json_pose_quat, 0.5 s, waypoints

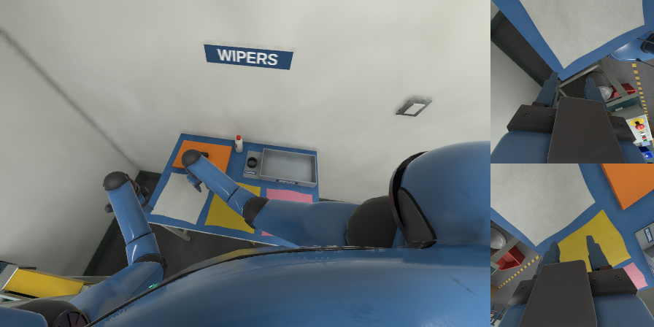R 509 73 138, 0 0 -100, 58 -82 0, 54. L 482 335 141, 0 0 -100, -94 -35 0, 54. Base. Head -16 58. Camera 96 -19 928, 51 -14 -85, -27 -96 0
{"right": {"position": [0.509, 0.073, 0.138], "rotation": [0.000, -0.953, -0.302, 0.000], "gripper": 0.054}, "left": {"position": [0.482, 0.335, 0.141], "rotation": [0.001, -0.822, 0.570, 0.002], "gripper": 0.054}, "base": [0.000, 0.000, 0.000], "head": [-0.276, 1.014]}

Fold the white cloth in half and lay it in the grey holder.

{"right": {"position": [0.497, 0.109, 0.114], "rotation": [-0.001, -0.883, -0.469, 0.001], "gripper": 0.040}, "left": {"position": [0.572, 0.299, 0.115], "rotation": [0.002, -0.571, 0.821, 0.001], "gripper": 0.040}, "head": [-0.274, 1.012]}
